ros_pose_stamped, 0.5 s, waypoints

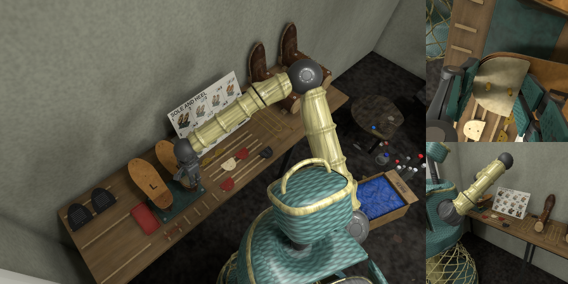R 491 210 175, 0 1 -100, 94 34 0, 54. Base. Camera -57 279 1299, 51 -17 -84, -35 -94 -3
pose: {position: {x: 0.4912, y: 0.2096, z: 0.1752}, orientation: {x: -0.577, y: -0.817, z: -0.003, w: 0.002}}
gripper: {position: 0.0541}
base: {forward: 0.0000, left: 0.0000, turn_left: 0.000}

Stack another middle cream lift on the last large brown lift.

pose: {position: {x: 0.4915, y: 0.2097, z: 0.1824}, orientation: {x: -0.577, y: -0.817, z: -0.003, w: 0.002}}
gripper: {position: 0.0691}
base: {forward: 0.0001, left: 0.0000, turn_left: 0.000}
